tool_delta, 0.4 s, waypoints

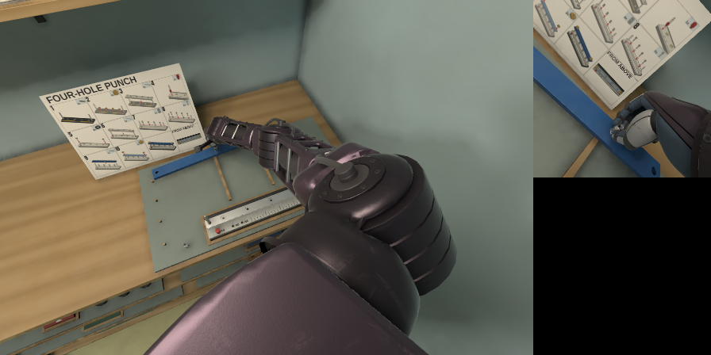R -193 703 533, 0 100 0, -50 0 87, 6, tips 13 30 104, 20 47 105, 6 50 105, -8 34 52, -17 33 46. Base. Head -48 60. Camera 761, 0 87 49, 100 0 0

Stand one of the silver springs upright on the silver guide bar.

R500498490500500500494t501504499i499497499m500498499r500501498l500500498 B500500500 E501500
